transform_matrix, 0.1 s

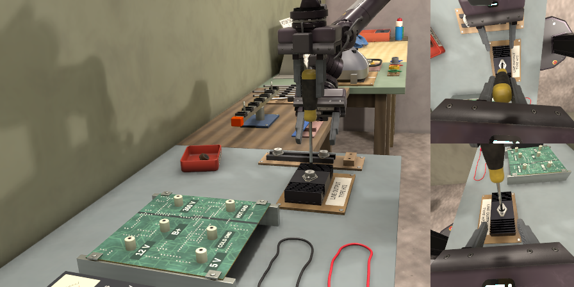R 428 -157 89, 11 78 -61, 99 -14 0, 60. L 437 -91 206, 0 0 -100, -94 34 0, 29. Base. Camera 421 832 397, 21 -93 -30, -98 -20 -8
right matrix: 0.088 0.990 0.113 0.428 0.607 -0.143 0.782 -0.157 0.790 0.000 -0.613 0.089; gripper: 0.060
left matrix: -0.336 -0.942 0.001 0.437 -0.942 0.336 0.001 -0.091 -0.001 -0.001 -1.000 0.206; gripper: 0.029
base: 0.000 0.000 0.000

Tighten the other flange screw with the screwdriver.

right matrix: 0.088 0.990 0.113 0.428 0.606 -0.143 0.782 -0.157 0.790 0.000 -0.613 0.089
left matrix: 0.163 -0.987 0.000 0.437 -0.987 -0.163 0.002 -0.092 -0.002 0.000 -1.000 0.206; gripper: 0.000
